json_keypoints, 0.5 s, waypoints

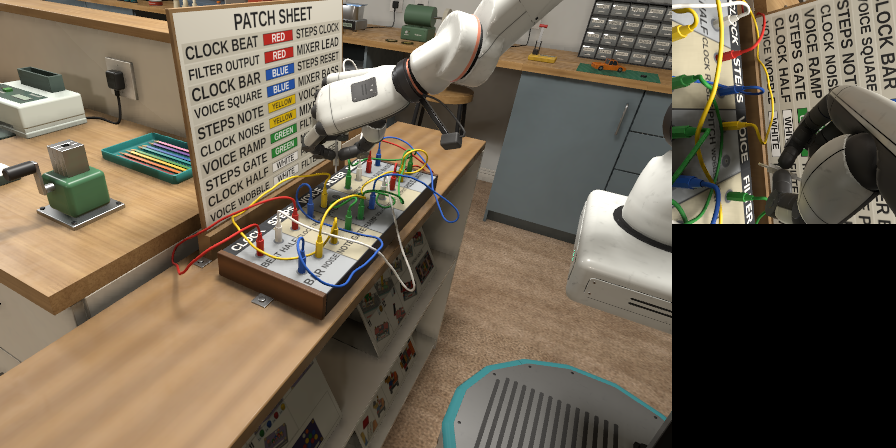R 609 162 109, 42 -44 -80, 76 64 5, 0, tips 25 52 155, 26 77 157, 9 64 89, -15 61 79, -31 60 72. Base. Camera 245 830 421, 40 -76 -51, -87 -50 6
{"arm": {"points": [558.3, 213.8, 204.7, 600.9, 155.1, 108.6, 616.2, 167.9, 109.6], "thumb": [25.1, 52.5, 154.9], "index": [26.2, 77.1, 157.4], "middle": [9.2, 63.7, 89.0], "ring": [-14.7, 61.2, 79.1], "little": [-31.3, 59.5, 71.8]}, "base": [0.0, 0.0, 0.000]}

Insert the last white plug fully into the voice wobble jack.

{"arm": {"points": [562.4, 216.3, 176.0, 601.0, 155.1, 79.7, 616.3, 167.9, 79.7], "thumb": [26.3, 58.0, 152.4], "index": [26.6, 72.7, 154.9], "ring": [-15.1, 61.6, 78.7], "little": [-30.5, 59.5, 71.7]}, "base": [0.0, 0.1, 0.000]}
